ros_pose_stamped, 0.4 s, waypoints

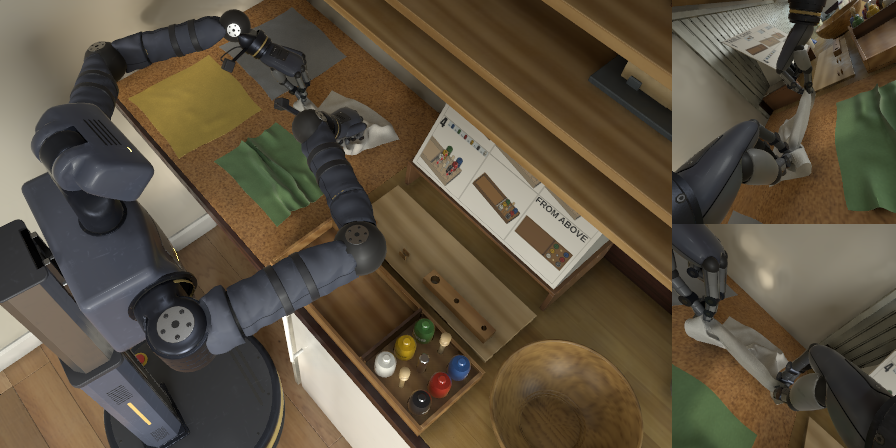R 599 88 100, 12 4 -99, 95 29 12, 0, tips 15 39 125, 24 51 126, 8 50 126, -10 43 56, -22 42 51. L 586 271 91, 16 -22 -96, -59 76 -27, 0, tips 20 -53 120, 22 -63 127, 5 -40 118, -10 -43 56, -22 -42 51. Base. Camera 67 -691 1332, 27 42 -87, 84 -55 0
right_pose: {position: {x: 0.5985, y: 0.0877, z: 0.0997}, orientation: {x: 0.596, y: 0.801, z: 0.049, w: 0.037}}
right_gripper: {position: 0.0000}
right_thumb: {thumb_x: 0.0152, thumb_y: 0.0391, thumb_z: 0.1254}
right_index: {index_x: 0.0235, index_y: 0.0507, index_z: 0.1258}
right_middle: {middle_x: 0.0083, middle_y: 0.0496, middle_z: 0.1263}
right_ring: {ring_x: -0.0105, ring_y: 0.0429, ring_z: 0.0558}
right_little: {little_x: -0.0220, little_y: 0.0421, little_z: 0.0511}
left_pose: {position: {x: 0.5856, y: 0.2711, z: 0.0910}, orientation: {x: -0.318, y: 0.938, z: -0.129, w: 0.044}}
left_gripper: {position: 0.0000}
left_thumb: {thumb_x: 0.0199, thumb_y: -0.0530, thumb_z: 0.1198}
left_index: {index_x: 0.0220, index_y: -0.0626, index_z: 0.1274}
left_middle: {middle_x: 0.0049, middle_y: -0.0397, middle_z: 0.1176}
left_ring: {ring_x: -0.0098, ring_y: -0.0427, ring_z: 0.0560}
left_little: {little_x: -0.0222, little_y: -0.0417, little_z: 0.0505}
base: {forward: 0.0000, left: 0.0000, turn_left: 0.000}

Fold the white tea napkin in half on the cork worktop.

right_pose: {position: {x: 0.5906, y: 0.0856, z: 0.0927}, orientation: {x: 0.596, y: 0.801, z: 0.047, w: 0.036}}
right_thumb: {thumb_x: 0.0178, thumb_y: 0.0635, thumb_z: 0.1155}
right_index: {index_x: 0.0200, index_y: 0.0378, index_z: 0.1203}
right_middle: {middle_x: 0.0055, middle_y: 0.0389, middle_z: 0.1199}
right_ring: {ring_x: -0.0106, ring_y: 0.0426, ring_z: 0.0558}
right_little: {little_x: -0.0214, little_y: 0.0415, little_z: 0.0513}
left_pose: {position: {x: 0.5773, y: 0.2710, z: 0.0837}, orientation: {x: -0.318, y: 0.938, z: -0.129, w: 0.042}}
left_thumb: {thumb_x: 0.0192, thumb_y: -0.0733, thumb_z: 0.1073}
left_index: {index_x: 0.0195, index_y: -0.0355, index_z: 0.1164}
left_middle: {middle_x: 0.0049, middle_y: -0.0390, middle_z: 0.1178}
left_ring: {ring_x: -0.0100, ring_y: -0.0420, ring_z: 0.0564}
left_little: {little_x: -0.0220, little_y: -0.0417, little_z: 0.0504}
base: {forward: 0.0004, left: 0.0000, turn_left: -0.001}
